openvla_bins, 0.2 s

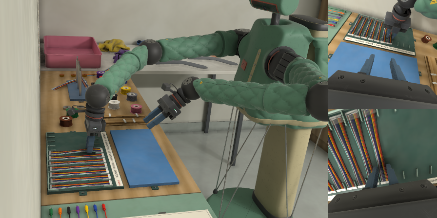R -282 145 1557, -21 92 34, -27 -39 88, 24. L -57 51 1540, -79 61 2, -27 -38 88, 44. Base. Camera 1545, 9 -92 -37

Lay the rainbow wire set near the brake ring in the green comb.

128 129 128 128 128 128 91 128 128 128 128 128 128 103 128 128 128
